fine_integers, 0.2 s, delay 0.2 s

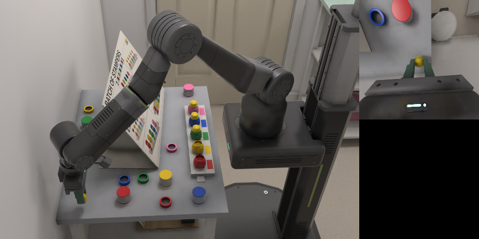R 627 270 54, 0 0 -100, 0 100 0, 22. Base. Camera 385 1047 1013, -4 -75 -66, -100 5 0
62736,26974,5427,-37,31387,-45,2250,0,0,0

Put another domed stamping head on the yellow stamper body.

52569,24054,8755,563,31324,-31,1755,-10,15,0
